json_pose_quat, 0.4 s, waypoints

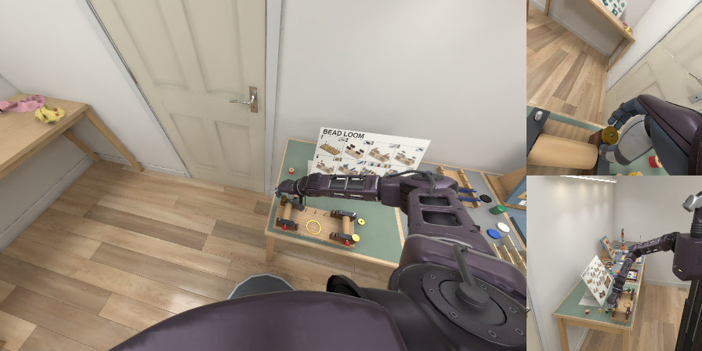R 454 -147 86, -1 0 -100, 71 71 -1, 31, tips 12 17 104, 20 61 105, 5 61 105, -8 34 53, -18 33 48. Base. Head -8 55. Camera 122 -13 747, 57 -8 -82, -14 -99 0
{"arm": {"position": [0.454, -0.147, 0.086], "rotation": [0.002, -0.382, -0.924, 0.002], "gripper": 0.031, "thumb": [0.012, 0.017, 0.104], "index": [0.020, 0.061, 0.105], "middle": [0.005, 0.061, 0.105], "ring": [-0.008, 0.034, 0.053], "little": [-0.018, 0.033, 0.048]}, "base": [0.000, 0.000, 0.000], "head": [-0.141, 0.959]}

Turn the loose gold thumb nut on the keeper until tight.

{"arm": {"position": [0.452, -0.145, 0.086], "rotation": [0.006, -0.287, -0.958, 0.002], "index": [0.021, 0.060, 0.105], "middle": [0.005, 0.060, 0.105], "ring": [-0.008, 0.034, 0.054], "little": [-0.018, 0.033, 0.049]}, "base": [0.000, -0.001, 0.000], "head": [-0.143, 0.958]}
